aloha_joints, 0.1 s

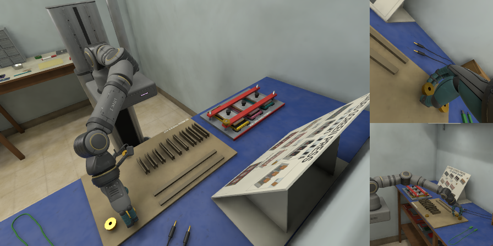R joints -10 81 -65 60 -80 -47 125, 660 -182 804, 0 0 -100, 99 -13 0, 30, tips 13 18 104, 19 61 105, 6 60 105. Torso joints 523. Base. Camera 941 -152 1288, -64 41 -64, 59 80 -9
[-0.167, 1.417, -1.135, 1.055, -1.400, -0.822, 2.189, 0.38, 0.013, 0.018, 0.104, 0.019, 0.061, 0.105, 0.006, 0.060, 0.105, 0.523, 0.000, 0.000, 0.000]

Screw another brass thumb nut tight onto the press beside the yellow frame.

[-0.167, 1.417, -1.135, 1.056, -1.400, -0.822, 2.189, 0.30, 0.013, 0.020, 0.104, 0.020, 0.057, 0.105, 0.006, 0.055, 0.105, 0.523, 0.000, 0.000, 0.000]
